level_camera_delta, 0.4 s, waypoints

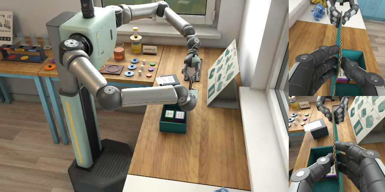R 199 863 1168, 16 45 88, 98 3 -20, 0, tips 0 -9 144, 23 5 146, 0 5 146, -23 6 146. L 228 864 1314, -16 45 -88, -99 -4 16, 0, tips 0 11 145, 23 -4 146, 0 -5 147, -23 -7 146. Base. Camera 1913, -2 60 80, 100 3 0

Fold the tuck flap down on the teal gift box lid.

R490502501495485471500t500528481i500484492m500484491r500483492 L490502502495515471500t500471483i500517491m500518490r500515492 B500500500
